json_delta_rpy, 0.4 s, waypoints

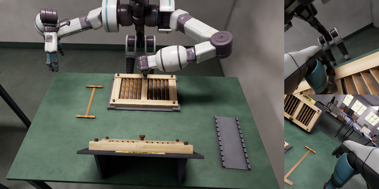R 501 -459 279, 0 0 -100, 100 0 0, 119, tips 21 -14 152, 30 130 154, 6 130 155. L 368 52 52, -4 0 -100, 98 18 -4, 14, tips 24 -34 133, 27 -81 135, 9 -56 86. Base. Camera 1401 80 1055, -64 -3 -76, -4 100 0

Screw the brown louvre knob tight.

{"right": {"position": {"x": 0.2, "y": 0.1, "z": 0.3}, "thumb": {"thumb_x": -0.1, "thumb_y": 0.1, "thumb_z": 0.0}, "index": {"index_x": 0.0, "index_y": -0.1, "index_z": 0.0}, "middle": {"middle_x": -0.1, "middle_y": -0.1, "middle_z": 0.0}}, "left": {"position": {"x": 0.0, "y": 0.0, "z": 0.4}, "grip": 0.00, "thumb": {"thumb_x": -4.8, "thumb_y": -9.3, "thumb_z": -1.6}, "index": {"index_x": 5.4, "index_y": 8.4, "index_z": -2.5}, "middle": {"middle_x": 0.0, "middle_y": 0.0, "middle_z": 0.1}}, "base": {"forward": -0.1, "left": 0.0, "turn_left": 0.0}}
